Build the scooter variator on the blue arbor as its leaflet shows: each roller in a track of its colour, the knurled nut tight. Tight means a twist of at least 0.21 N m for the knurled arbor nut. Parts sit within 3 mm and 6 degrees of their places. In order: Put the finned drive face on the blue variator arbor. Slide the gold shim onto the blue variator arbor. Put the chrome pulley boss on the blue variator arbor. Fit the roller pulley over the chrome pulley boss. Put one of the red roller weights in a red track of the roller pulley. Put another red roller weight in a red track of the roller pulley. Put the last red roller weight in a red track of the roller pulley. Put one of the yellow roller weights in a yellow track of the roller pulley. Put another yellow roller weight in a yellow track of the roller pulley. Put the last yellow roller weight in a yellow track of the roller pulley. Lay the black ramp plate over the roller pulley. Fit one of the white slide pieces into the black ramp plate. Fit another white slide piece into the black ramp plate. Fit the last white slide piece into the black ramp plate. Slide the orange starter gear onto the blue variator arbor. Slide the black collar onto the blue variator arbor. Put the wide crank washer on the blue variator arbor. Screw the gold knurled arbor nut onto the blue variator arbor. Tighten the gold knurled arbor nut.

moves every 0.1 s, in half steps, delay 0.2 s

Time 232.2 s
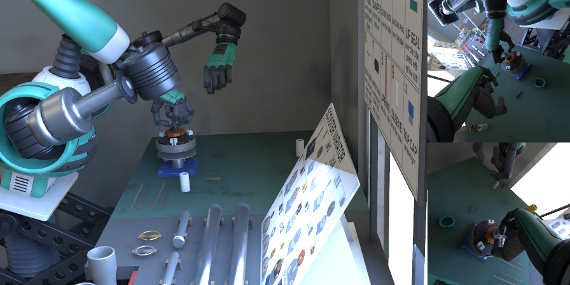C518 R464620662501600500600499493013t516526607i517566608m507544566r490542559l478541553e462564583 L493607690500600500541500591015t517475606i517432607m506457574r490460566l478461559e444584758

Rt500497500i499505500m500500504r500499503l500499502
Ri499504500m500500506r500498503l501498503
Rm500500506r500498504
Rm500500504r500499503l501499503
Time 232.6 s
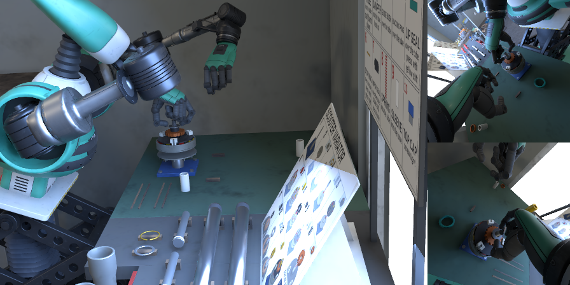C518 R464620662501600500600499493017t516524607i517568608m507544567r490542560l478541554e462564583 L493607690500600500541500591015t517475606i517432607m506457574r490460566l478461559e444584758

Rm500500503l500500502e508516499
Rr500500502l500500502e514536500
Rr500500502e515542503
R500488497l500500501e512536501
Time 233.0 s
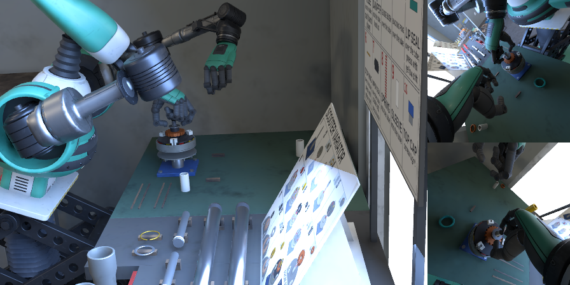C518 R464620662501600500600499493020t516523607i517571608m507544573r490540564l479539558e463566583 L493607690500600500541500591015t517475606i517432607m506457574r490460566l478461559e444584758

R499466492e503514495
R497462488e501504491
R498466489e500502493
R499480492e501504496
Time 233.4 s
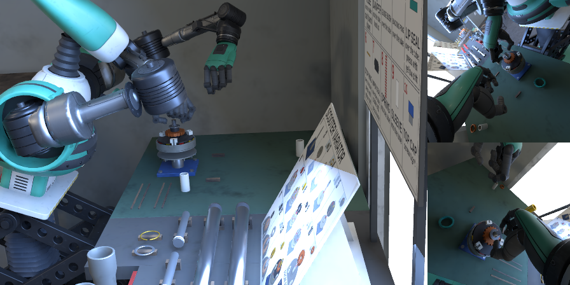C518 R464617662501600500600499493020t516523607i517571608m507544574r490540566l478539559e465573583 L493607690500600500541500591015t517475606i517432607m506457574r490460566l478461559e444584758

hold
hold
hold
hold
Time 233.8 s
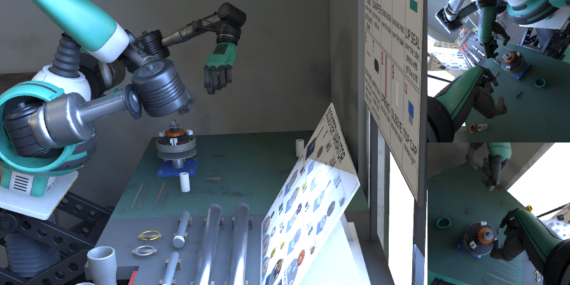C518 R464612660501600500600499493020t516523607i517571608m507544574r490540566l478539559e465573582 L493607690500600500541500591015t517475606i517432607m506457574r490460566l478461559e444584758

Rt501500501i500502502m500500501
Rt501494509i500509511m499501514
Rt501482517i502522517m498517537
R500498500t501472515i503529512m499540546
Rt499473506i507522503m501554532
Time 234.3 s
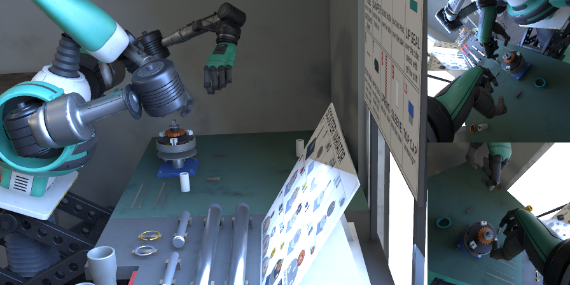C518 R464612660501600500600499493027t517519613i516578617m506543584r490540566l478539559e465573582 L493607690500600500541500591015t517475606i517432607m506457574r490460566l478461559e444584758

Rt498484499i506510499m502539513
Rt498493498m501524501
Ri501501500m500512500
hold
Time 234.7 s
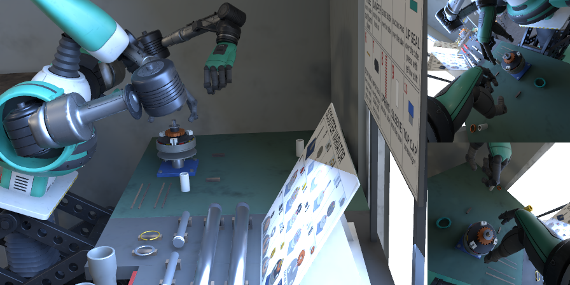C518 R464612660501600500600499493096t516489624i523605624m506597626r490540566l478539559e465573582 L493607690500600500541500591015t517475606i517432607m506457574r490460566l478461559e444584758

hold
R501500498t499502501m500499500
R515504486t499511501i500494501m500494500e497494473
R532510469t500516501i500489501m500488500e488480447
R551514446t500513501i500488501m500488500e476468421
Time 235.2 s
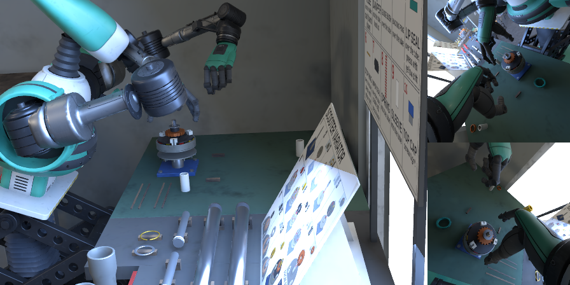C518 R464612660501600500600499493096t515488623i524606624m506606625r490540566l478539559e465573582 L493607690500600500541500591015t517475606i517432607m506457574r490460566l478461559e444584758

R567518430i500489500m500488500e466466407
R577520420i500489500m500488500e464492403
R583524415t500501498i500490500m500488500e469522406
R587526413t500507499i500490500m500488500
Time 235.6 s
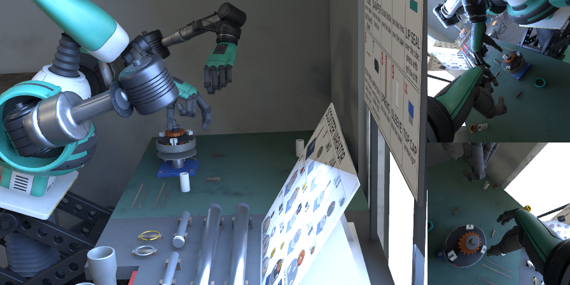C518 R475615649500600499600500493072t515505626i524591626m506592625r490540566l478539559e460567566 L493606690500600500541500591015t517475606i517432607m506457574r490460566l478461559e444583758

R587524413501500498500t500510500i500490500m500493500
R587524413t500511500i500495500m500495500
R585526413500500500500t500501500m500499500
R585526413t500508499i500494499m500493499r500500499l501500499
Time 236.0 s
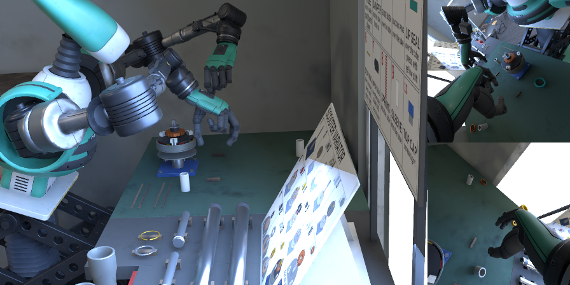C518 R494621631500600500600500493052t515510624i524578626m506577626r490540566l478539559e454574548 L493607690500600500541500591015t517475606i517432607m506457574r490460566l478461559e444584758

R587526413t500501500i500498500m500498500r500501500l501500500
R587526413t500505500
R582524416501502498500r500500501l500500501
R571520428
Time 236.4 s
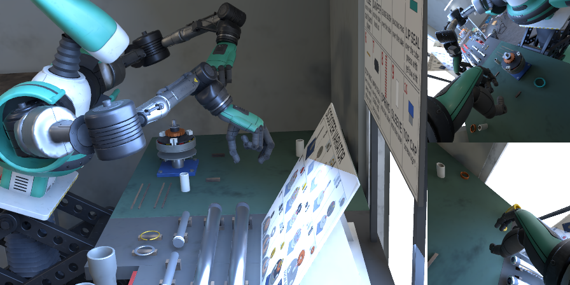C518 R513627612500600500600500493039t515518624i524572625m506572625r490540565l479539559e447581537 L493607690500600500541500591015t517475606i517432607m506457574r490460566l478461559e444584758

R559516442e496506495
R541510460
R524504478
R510500490
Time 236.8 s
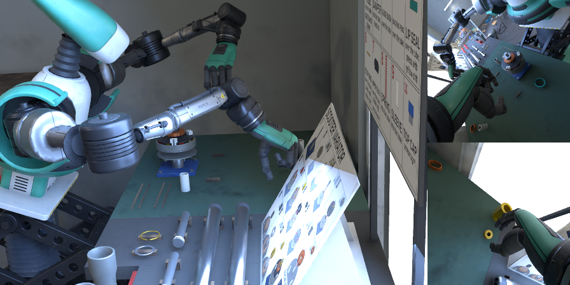C518 R529632595499600500600501493039t515520624i524574626m506574625r490540566l479539560e445585535 L493607690500600500541500591015t517475606i517432607m506457574r490460566l478461559e444584758

hold
hold
hold
hold
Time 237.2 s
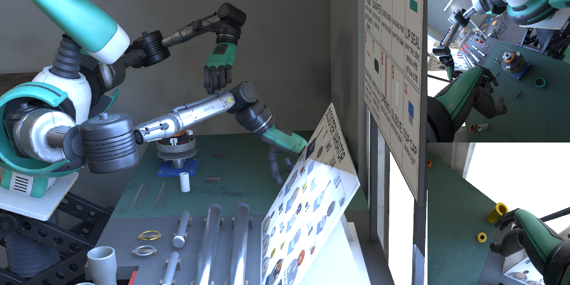C518 R532632592500600500600500492039t515520624i524574626m506574625r490540566l479539560e445585534 L493607690500600500541500591015t517475606i517432607m506457574r490460566l478461559e444584758

R500518510
R499538519
R498552520
R499552519
R499540512
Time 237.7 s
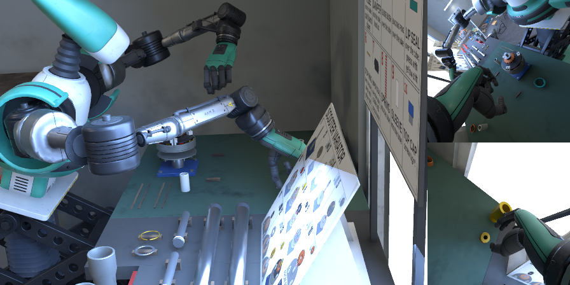C518 R532637594500600500600500492039t515520624i524574626m506574625r490540566l479539560e446587535 L493607690500600500541500591015t517475606i517432607m506457574r490460566l478461559e444584758

R498524503
R498510499
R500504500
R500500500
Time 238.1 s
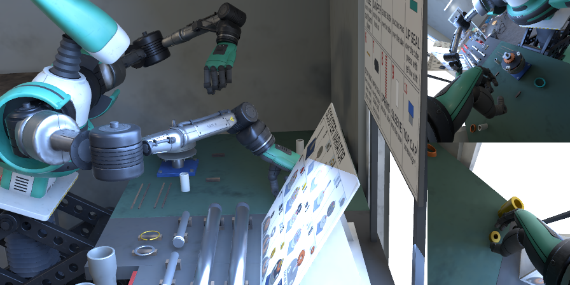C518 R532645597500600500600500492039t515520624i524574626m506574625r490540566l479539560e448590536 L493607690500600500541500591015t517475606i517432607m506457574r490460566l478461559e444584758

hold
Rt500503500i500496500m500497500
R498498499t500505500i500494500m500495500
R497496498t500505500i500493500m500495500
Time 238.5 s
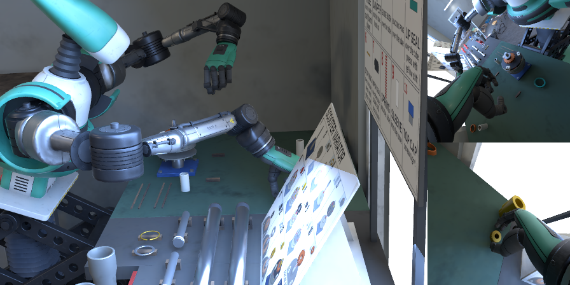C518 R531646597500600500600500492039t515520624i524573626m506574625r490540566l479539560e448591536 L493607690500600500541500591015t517475606i517432607m506457574r490460566l478461559e444584758

R498496499499500502500t500505500i500493500m500495500
Rt500505500i500493500m500495500
R500500500t499500500i500498500m500495500
Rt500499500i500499499m500495500
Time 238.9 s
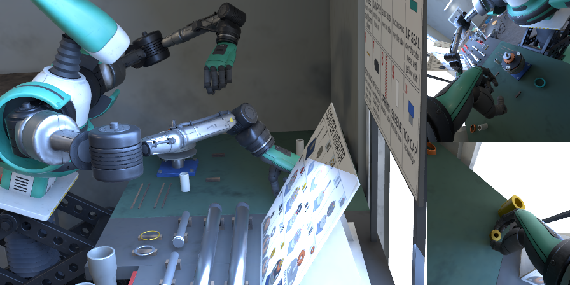C518 R531646596500600500600500492026t515525625i524566626m506567625r490540566l479539560e447590536 L493607690500600500541500591015t517475606i517432607m506457574r490460566l478461559e444584758

Rt500503500i500495499m500499500
Rt501511498i499493499m500498499r500500499l500500499
Rt502518496i499491498m500495498r500500497l500500497
Rt502519495i498491497m500494497l501500497
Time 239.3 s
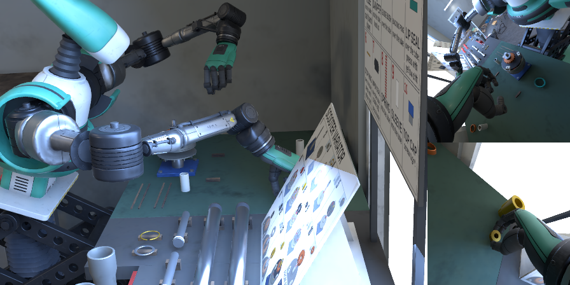C518 R531646596499600500600501492025t515524625i524564626m506564626r490540566l479539560e448590536 L493607690500600500541500591015t517475606i517432607m506457574r490460566l478461559e444584758

Rt502519495i498489497m500493497r500500497
Rr500500497l501501497
Rt502519495m500493497r500500497
Rr500500497l500500498
Rr500500497l500500498
